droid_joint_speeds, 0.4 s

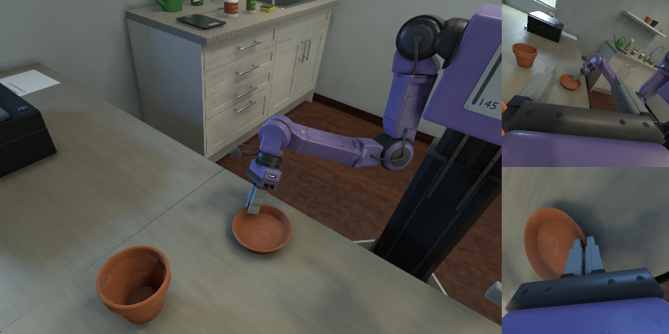R joints 7 -13 -135 110 -23 106 -43, 458 -422 22, 50 9 -86, -49 -79 -37, 8. L joints 111 28 42 78 62 -77 93, 558 16 328, -13 -99 -7, -97 11 23, 94. Torso joints 759. Camera 922 -130 619, -64 -43 -64, -60 79 7

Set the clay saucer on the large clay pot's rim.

[0.01, 0.09, -0.13, 0.22, -0.17, 0.30, 0.13, 1.00, 0.01, 0.01, 0.00, 0.02, 0.00, 0.00, -0.01, 0.00, 0.001]
